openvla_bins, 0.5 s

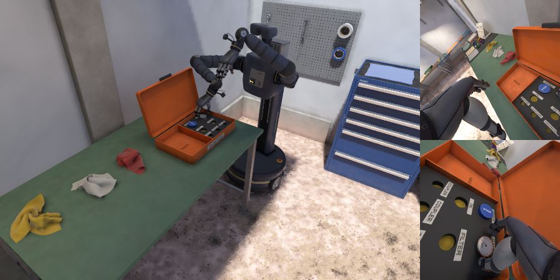R -46 -172 1859, -5 77 64, -84 31 -45, 59, tips 15 10 124, 24 83 125, 6 84 126, -10 40 66, -21 39 60. L 82 -354 1513, -1 81 58, 71 -40 57, 96, tips 15 12 123, 21 -106 124, 4 -106 125, -13 -107 122, -28 -104 102. Base. Camera 1803, 1 -82 -58

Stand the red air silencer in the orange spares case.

147 91 131 128 128 128 157 128 128 128 128 128 128 128 128 128 128 128 128 128 128 128 128 128 128 128 128 128 255 128 128 128 128 128 128 128 128 128 128 128 128 128 128 128 128 128 128
